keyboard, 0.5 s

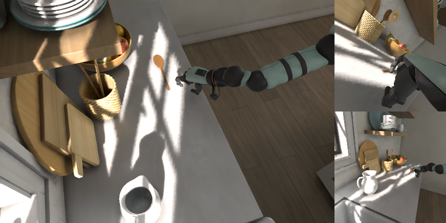R 80 817 647, -27 94 18, -84 -33 44, 23, tips 15 19 108, 23 70 109, 5 43 74, -11 40 66, -27 37 60. Base. Camera 860, 0 84 54, 100 0 0

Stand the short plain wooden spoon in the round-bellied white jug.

> a40 f4 w12 i10 q13 l9 x8 thumb 0 2 0 index 0 -3 0
